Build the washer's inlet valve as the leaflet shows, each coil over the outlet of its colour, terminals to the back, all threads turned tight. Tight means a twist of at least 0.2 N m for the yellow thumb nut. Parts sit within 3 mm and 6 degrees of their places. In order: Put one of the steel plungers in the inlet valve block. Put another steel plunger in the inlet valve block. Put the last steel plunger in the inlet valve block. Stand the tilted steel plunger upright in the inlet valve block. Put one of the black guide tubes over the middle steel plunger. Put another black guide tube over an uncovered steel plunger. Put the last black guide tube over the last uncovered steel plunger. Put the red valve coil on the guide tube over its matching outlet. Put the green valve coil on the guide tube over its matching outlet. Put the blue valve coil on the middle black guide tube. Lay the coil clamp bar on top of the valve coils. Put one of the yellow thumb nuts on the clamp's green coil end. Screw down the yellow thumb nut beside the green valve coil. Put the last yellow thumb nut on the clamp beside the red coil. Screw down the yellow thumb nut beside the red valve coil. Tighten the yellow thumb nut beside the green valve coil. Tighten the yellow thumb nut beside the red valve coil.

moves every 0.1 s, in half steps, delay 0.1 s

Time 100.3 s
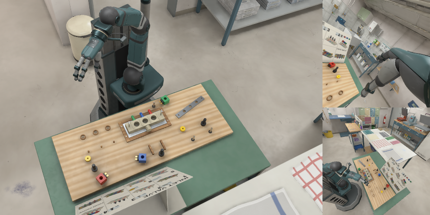C558 R448731426482588456459452423096t515488623i521606624m504606625e495760531

hold
R500498500
R500492500e500492500
R500484500e500484500
R500476500e500474502
R500468500e500468502
R500460500e500460500
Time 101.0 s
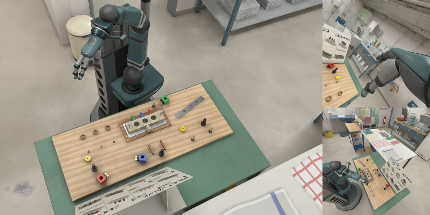C558 R448727426482588456459452423096t515488623i521606624m504606625e495755531

R500454500e500456498
R500448500e497454495
R500448500e496454493
R500454498e499456496
R500456498e500456498
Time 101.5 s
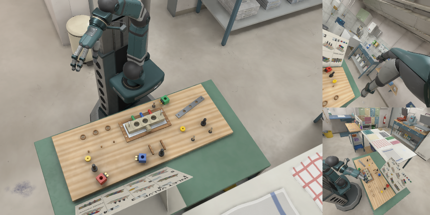C558 R448715426482588456459452423096t515488623i521606624m504606625e494744530

R500456500e500456500
R500456500e500456500
R500458500e500456502
R500458500e500456502
R500456500e500456500
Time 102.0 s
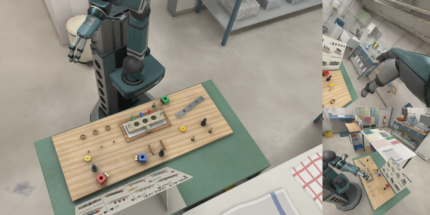C558 R448703425482588456459452423096t515488623i521606624m504606625e494732530

R500456500e500456500
R500456500e500456500
R500458500e500456502
R500456500e500456500
R500458500e500456500
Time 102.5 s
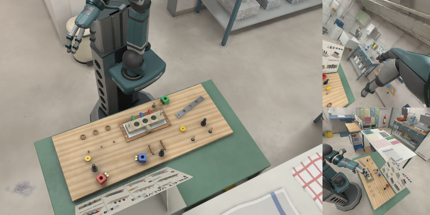C558 R448692426482588456459452423096t515488623i521606624m504606625e494721530

R500458500e500458502
R500456500e500458500
R500458500e500458500
R500456500e500458500
R500458500e500458502
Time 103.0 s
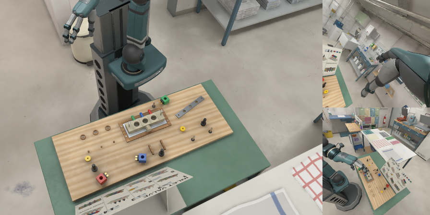C558 R448680426482588456458452423096t515488623i521606624m504606625e494710530

R500458500e500456500
R500458500e500458500
R500458500e500458500
R500460500e500458502
R500458500e500456502
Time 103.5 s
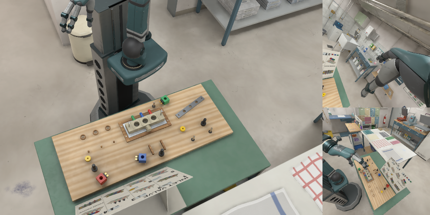C558 R448669426482588456458452423096t515488623i521606624m504606625e494699530

R500456500e500456500
R500456500e500456498
R500458498e500458500
R500458498e500458500
R500462500e501458504
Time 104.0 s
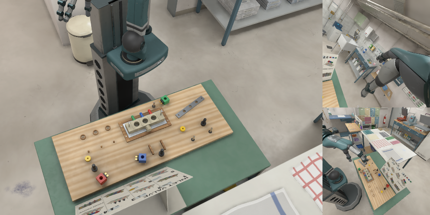C558 R448658425482588456459452423096t515488623i521606624m504606625e494687530

R500468500e504460507
R500474500e504466507
R500482500e503478503
hold
hold
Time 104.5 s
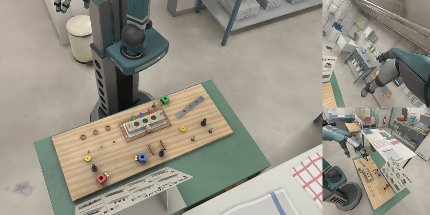C558 R448652425482588456459452423096t515488623i521606624m504606625e495680531

hold
hold
hold
B500500507
B500500520
B500500538
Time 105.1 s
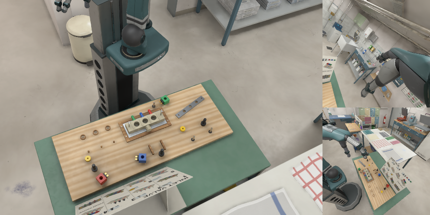C558 R450651425483588455460452422096t515488623i521606624m504606625e495680531

B500500553
R502498500 B500500564
B500500570
R502500500 B500500571
B500500569
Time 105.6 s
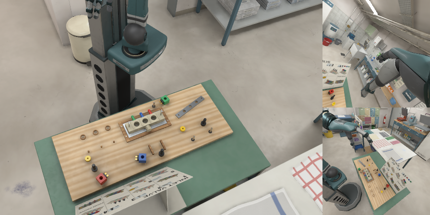C558 R474651421493588453479452415096t515488623i521606624m504606625e493680535

R500500500500500500500 B500500562
B500500550
B500500534
B500500517
R500500500 B495500504
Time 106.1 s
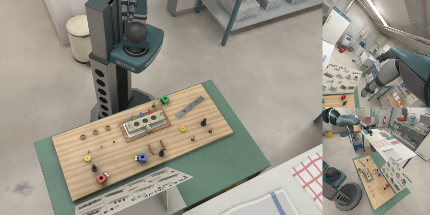C558 R491651422501588452493452412096t515488623i521606624m504606625e492680538

R498500500 B484500499
B470500499
B457500500
B447500500
B440500500
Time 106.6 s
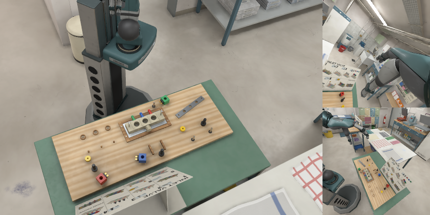C558 R476651430501588452493452412096t515488623i521606624m504606625e477680545

B437500500
B438500500
B442500500
B450500500
B461500501
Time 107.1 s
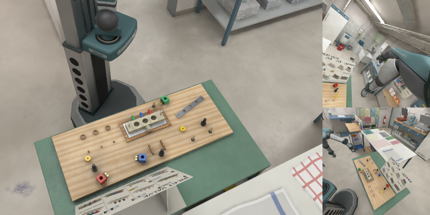C558 R448651443501588452492452413096t515488623i521606624m504606625e449680558

R503500497 B475500500
hold
hold
hold
R500500500m500499500 B499500500
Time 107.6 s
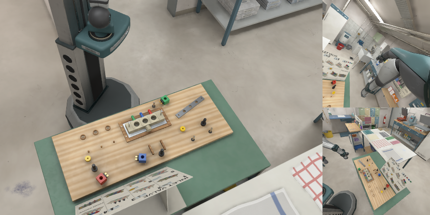C558 R443651445501588452493452412096t515488623i521606624m504606625e443680561

Ri498500500m500485500
Ri496500500m500453485
Ri495500500m501445465
Rm502459453
Ri498500500m502483465
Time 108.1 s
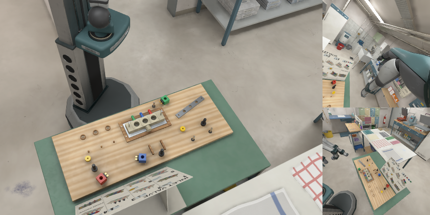C558 R442651446501588452493452412073t515488623i516605624m505548592e443680561

hold
Rm501499494
hold
R504512491500498502500t500511501i500489501m500500499
R515534476503492505500
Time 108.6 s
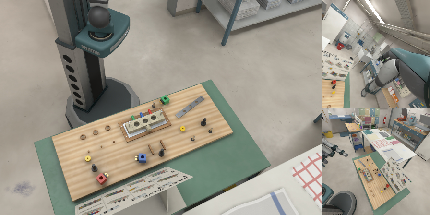C558 R443652445501588452493452412068t515490624i516602625m507544574e443680561

R529558463504486509500t500513500i500487499
R541576452503482512500t500510496i499487489
R548584450503480512500t500512490i500485483
R552588450505480511500t501512483i501489485
R554588449505480513500t501510486i502491492
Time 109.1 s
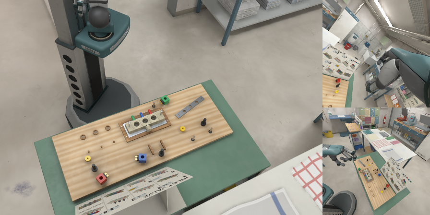C558 R453671434499589455511456411034t516512615i516578609m506544574e441680560

R557588451503480514500t500511491i501490498
R559586454503480512500t501510497i501493500
R562586456503480512500t501510499i500495500
R562586458503480512500t500503500i500499499
R565586459503480512500t500504499i502492497m500500498
